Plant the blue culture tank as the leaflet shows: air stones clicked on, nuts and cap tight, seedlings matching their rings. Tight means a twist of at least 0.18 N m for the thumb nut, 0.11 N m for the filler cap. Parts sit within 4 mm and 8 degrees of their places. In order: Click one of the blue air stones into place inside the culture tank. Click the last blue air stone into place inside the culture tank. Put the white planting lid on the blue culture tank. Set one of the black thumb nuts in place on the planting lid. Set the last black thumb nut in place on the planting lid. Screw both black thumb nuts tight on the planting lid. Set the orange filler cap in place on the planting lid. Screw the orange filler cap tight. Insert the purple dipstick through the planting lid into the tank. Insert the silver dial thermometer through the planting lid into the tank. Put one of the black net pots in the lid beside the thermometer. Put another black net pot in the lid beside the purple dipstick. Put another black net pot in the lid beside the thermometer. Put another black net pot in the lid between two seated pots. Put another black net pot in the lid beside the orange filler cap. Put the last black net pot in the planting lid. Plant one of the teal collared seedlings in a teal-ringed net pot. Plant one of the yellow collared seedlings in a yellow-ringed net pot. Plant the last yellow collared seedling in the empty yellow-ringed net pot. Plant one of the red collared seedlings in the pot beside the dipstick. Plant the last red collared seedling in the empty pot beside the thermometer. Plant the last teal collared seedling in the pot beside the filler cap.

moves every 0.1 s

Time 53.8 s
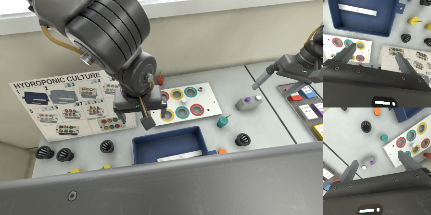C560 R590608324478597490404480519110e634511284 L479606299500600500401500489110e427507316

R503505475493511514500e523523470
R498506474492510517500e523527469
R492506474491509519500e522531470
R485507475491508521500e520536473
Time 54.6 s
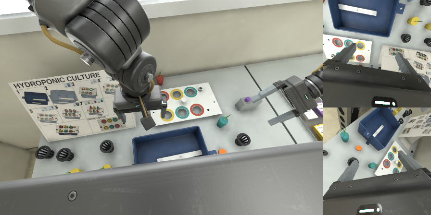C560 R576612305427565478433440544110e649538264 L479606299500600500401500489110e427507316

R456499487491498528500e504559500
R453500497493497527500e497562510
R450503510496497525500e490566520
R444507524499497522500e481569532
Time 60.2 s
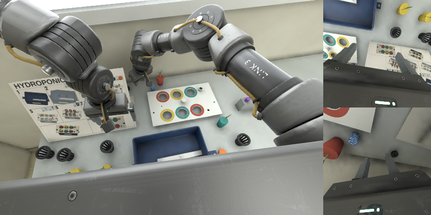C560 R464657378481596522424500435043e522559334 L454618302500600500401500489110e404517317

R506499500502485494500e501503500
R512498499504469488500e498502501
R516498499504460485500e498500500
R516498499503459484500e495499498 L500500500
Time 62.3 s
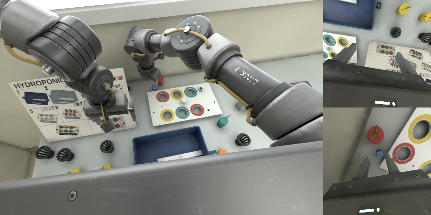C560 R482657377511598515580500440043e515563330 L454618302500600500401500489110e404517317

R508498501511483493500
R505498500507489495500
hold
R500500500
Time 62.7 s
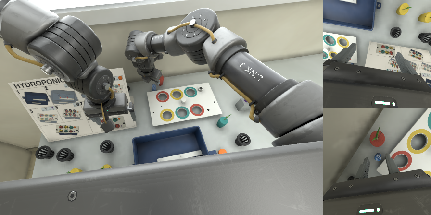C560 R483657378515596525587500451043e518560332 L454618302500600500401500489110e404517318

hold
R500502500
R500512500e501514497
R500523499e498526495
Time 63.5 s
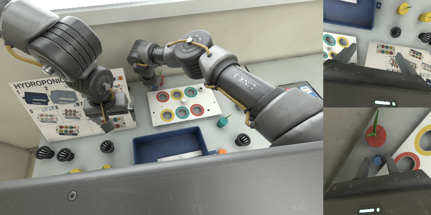C560 R483667377515596526587500450043e517571330 L454618302500600500401500489110e404518317

hold
R500500500500500500460
R500501500500500500460
R500501500500500500460
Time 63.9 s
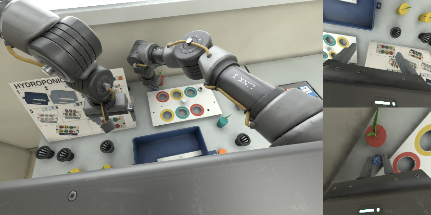C560 R483667377515596526587500451023e517572330 L454618302500600500401500489110e404518318

R500500500500500500472
R500500500
hold
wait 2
R500489500
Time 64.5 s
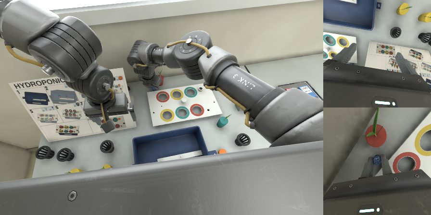C560 R483667377515596526587500451022e517572330 L454618302500600500401500489110e404518318

R502478498
R510469488
R520466475
R527467465e543467519
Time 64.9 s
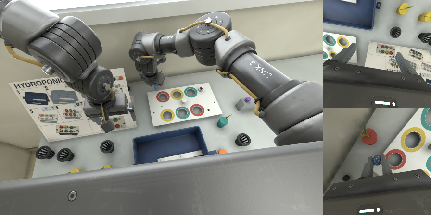C560 R488655371514595526587501451022e526563335 L454618302500600500401500489110e404518317

R530470460e536462514
R533474457e530460510
R533476456e525458506 Le501500500
R534478456e522462503
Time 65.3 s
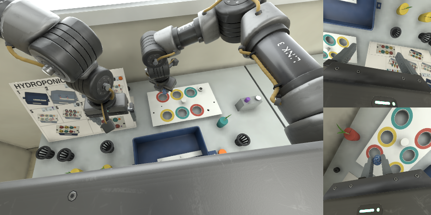C560 R500645355514595527587501451022e539548339 L454618302500600500401500489110e404518318

R535479455e517461500
R535479456e516467499
R534479455e513474498
R534480455e510473497
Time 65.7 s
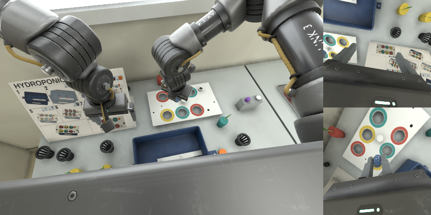C560 R512637338514595527587501451022e546535339 L454618302500600500401500489110e404517317

R533482456e501470494
R530487460e498477495
R525493467e497488497
R516497479
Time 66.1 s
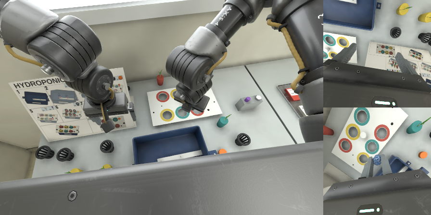C560 R523632323514596526587501451022e546527338 L454617302500600500401500489110e404517318

hold
hold
hold
hold
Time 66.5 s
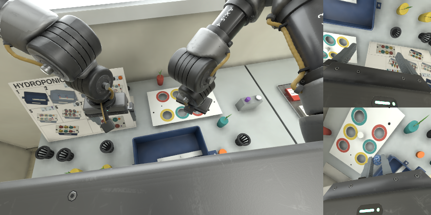C560 R524632322514596526587500451022e545526337 L454617302500600500401500489110e404517317

B500500503
B500500512
B500500526
R498500500 B500500541
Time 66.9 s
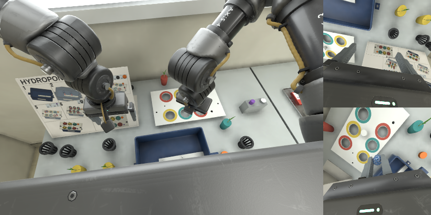C560 R524632322514596526587500451022e546526336 L454617302500600500401500489110e404517319

L497500499 B500500552
B500500562
B500500568
B500500574
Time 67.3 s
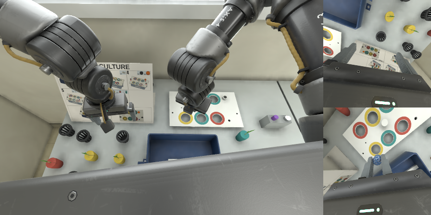C560 R524632322515596526587500451022e549526336 L454617302500600500401500489110e406517320

R500500500 B500500576
B500500574
B500500572
B500500567
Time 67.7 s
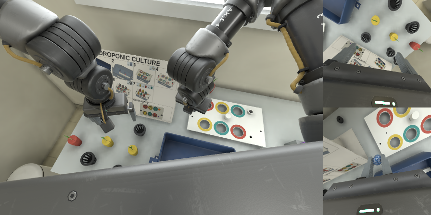C560 R524632322515596526587500451022e548526336 L454617302500600500401500489110e406517319

B500500558
B500500547
B500500535
R502500499 B500500522
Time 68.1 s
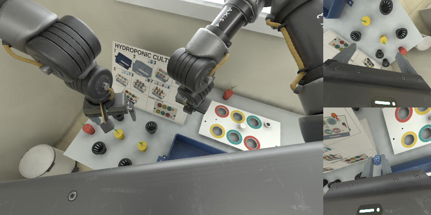C560 R524632323515596526587500451022e546526337 L454617302500600500401500489110e405517318

B499500508
R502500500 L502500501 B492500498
B481500493
B468500490
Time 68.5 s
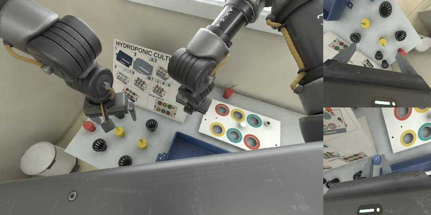C561 R524632322515596525587500451022e545526337 L454618302500600499401500489110e403517317

B456501486
B446501483
B440501482
B437501482
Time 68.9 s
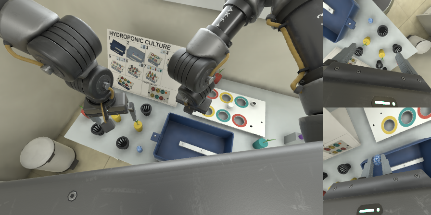C560 R524632323514596526587500451022e544526341 L454617302500600500401500489110e402517320

B437501481
B438501482
B444501483
B453501486
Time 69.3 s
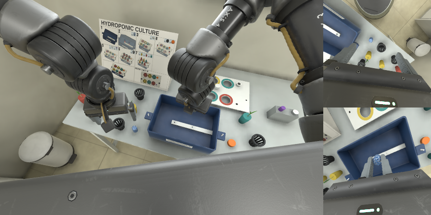C560 R524632323514595526587500451022e544527341 L454617303500600500401500489110e403517320

B463501490
R499501503499500500500 B476500494
B488500497
hold
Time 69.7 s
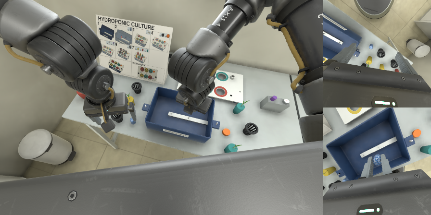C560 R524632323514596526587500451022e545526338 L454617303500600500401500489110e404517318

hold
hold
hold
R501499498
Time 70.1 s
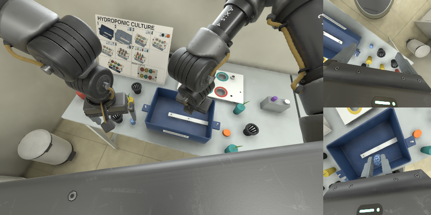C560 R524632322514596525587500451022e546526337 L454617302500600500401500489110e404517317

hold
hold
hold
R502513504 L501512507500491500460
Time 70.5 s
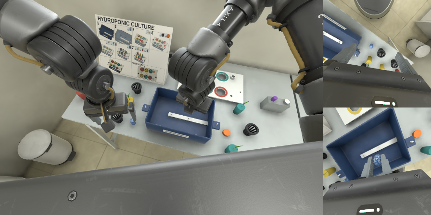C560 R524632322514596525587500451022e546526337 L454618302500600500401500488110e404517317

R505526507 L502524514500481500460
R507540510 L502537521500472500460
R507546513 L502542526500468500460
R506544511 L502546527500466500464
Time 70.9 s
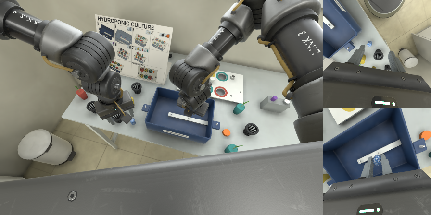C560 R526648326515596525587500451022e549540340 L455632311500600499412500452059e404529321

R505538508 L502547527500465500500e502539508
R503527503 L502547525501464500500
R501519500 L502546525501464500500
R500510499 L502542521501468500500
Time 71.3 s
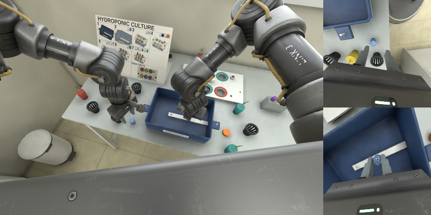C560 R527658328514596525587500451022e552552341 L456650321500600499444499417044e405545324

R500505500 L502535517501474500500
R500502500e497498500 L501521509501485500500
Re496497499
hold
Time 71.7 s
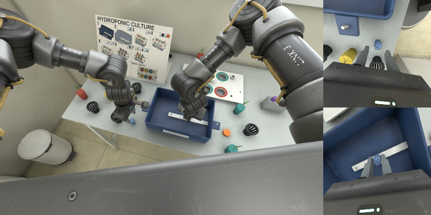C560 R528659328514596525587500451022e551552341 L457658324500600500460500408044e406554324

hold
hold
hold
R500501499
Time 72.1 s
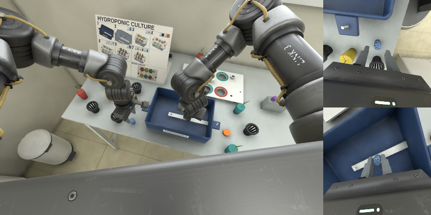C560 R527659328514596525587500451022e551552341 L457657324500600500460500408044e406554324

R500503499
R500504499
R500505500
R500506500
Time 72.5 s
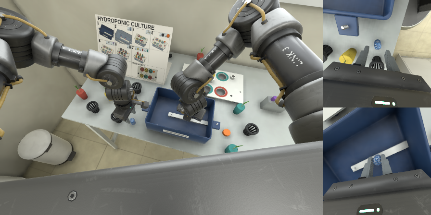C560 R528660328514596525587500451022e551553341 L457657324500600500460500408044e406554324

hold
R500502500
hold
hold
R500503500
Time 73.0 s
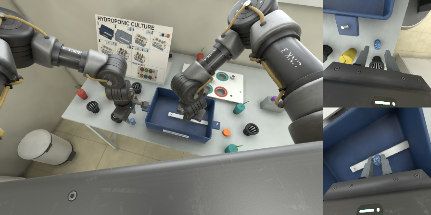C560 R528661328514596525587500451022e551554341 L457657324500600500460500408044e406554324

R500507500
R500508500
R500507500
R500507500500500500500
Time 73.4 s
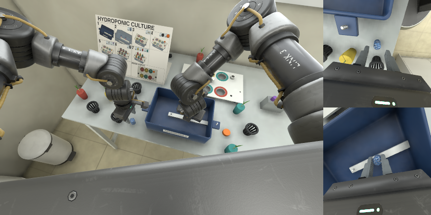C560 R528663329515595526587500451022e551556341 L457657324500600500460500408044e406554325

R500506500
R500501500
R500496499
R500495499
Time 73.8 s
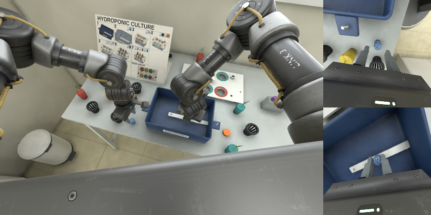C560 R528662327514596526587500451022e551555340 L456657324500600500460500408044e406554324

hold
hold
L501511497
L502523496
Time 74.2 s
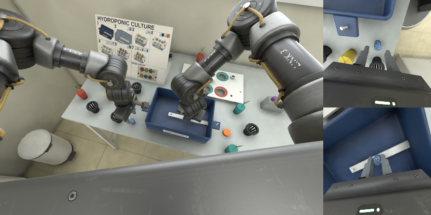C560 R528662328514596525587500450022e551555341 L457660324500600500460500408044e406554324

L501526497
L500520499500500499460
L500511499500500499460
L500505498500500500460
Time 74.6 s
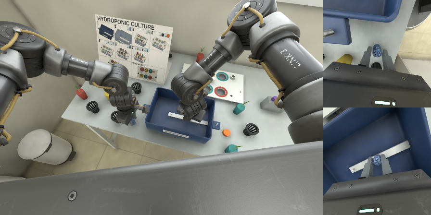C560 R528662328514596525587500451022e551555340 L457667323500600499460500408024e407561323

L500501499500500500470
hold
hold
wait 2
R500495499501500499516
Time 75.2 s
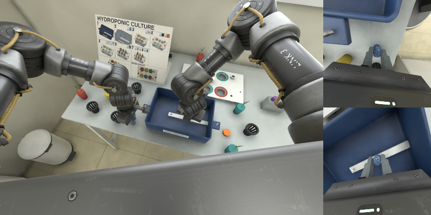C560 R528662328514596525587500450022e551555340 L457667323500600499460500408022e407562323

hold
R499496499
hold
R500495500 L500495500
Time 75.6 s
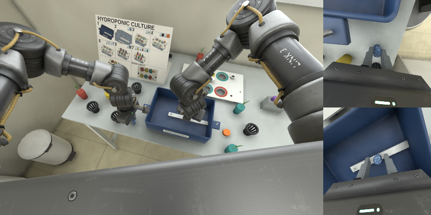C560 R527661328515595526587500451038e550554341 L457667323500600499460500408022e407562324

R501485500 L500484500
R503473505499504502500 L501469500
R508465512498511504500 L503455500
R516466523498516507510 L509448501
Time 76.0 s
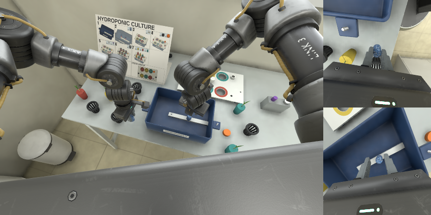C560 R530650331514596523582502443038e556546341 L458654324501600500460500408022e407554324

R523474533498519507500e563478494 L516447503e511457502
R528484540497520507500e566492491 L527455505500500501500e522462503
R529490543497520507500e558498489 L539466508
R529495544497519507500 L549481510
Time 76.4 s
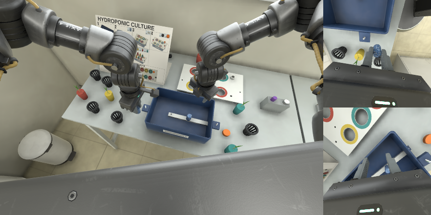C560 R540645346510598517564507423048e579541338 L469639326500600500460500408022e414540325

R528497544497519506500 L553497511
R529499544497520505500 L554508511
R529500544497520505500 L552516511
R528502544497520505500 L551521511501500499500
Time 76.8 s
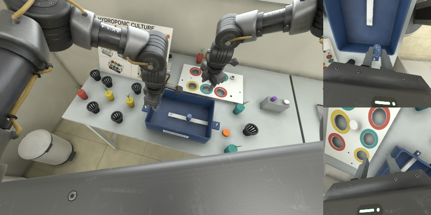C560 R551645363506599510540506409048e592542334 L490642330500600499460499408022e434543326

R528503544496520505500 L549527511
R529507543496520504500 L541531509
R528511542496520504500 L528533506
R524517537497519503500 L515530503
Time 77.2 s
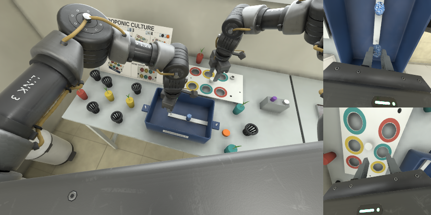C560 R563648380502600503514502401048e592547334 L504654333500600500460500408022e451553323

R516522527497516502500 L505523502
R509520515498511501500 L500515501
R503511506 L499508500
L499503500
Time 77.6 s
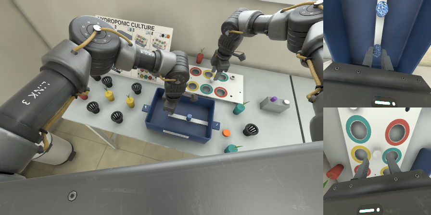C560 R566654386500600500501500400048e587555335 L505660333501600500460500408022e454558322

R500500500 L500501499
hold
hold
hold
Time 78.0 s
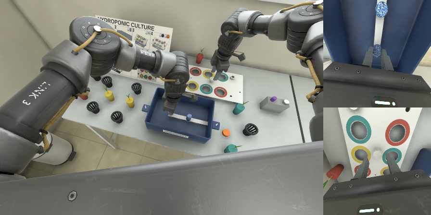C560 R566654386500600500501500400048e587555336 L505660333501600500460500408022e454559322

L499501500
R500499499 L499502501
L500503501499500500500
L500504500
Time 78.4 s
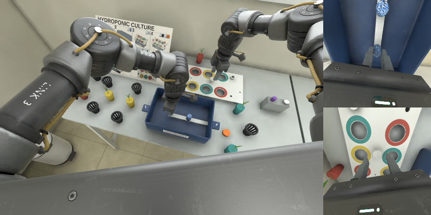C560 R566654386500600500501500400048e587555336 L505661333500600499460500408022e454559322

L500505500
L500507500
hold
hold
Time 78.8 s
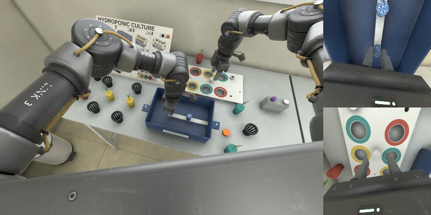C560 R566654386500600500501500400048e587555337 L505661334501600500460500408022e454560323

L500507500500500500500
hold
hold
L500503500
L500499501
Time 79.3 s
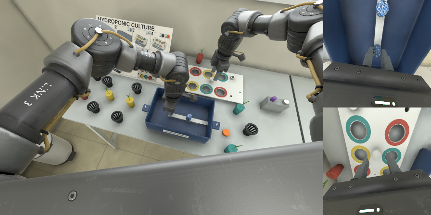C560 R566654386500600500501500400048e587555336 L505661334501600500460500408022e454559323

L501498501
hold
L500500499
L499503499
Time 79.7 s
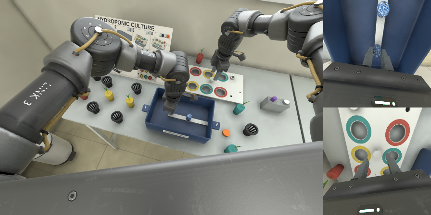C560 R566654386500600500501500400048e587555336 L505660334501600499460500408022e454559322

L499506500
L500506501
L499505501e500507500
Re499497501
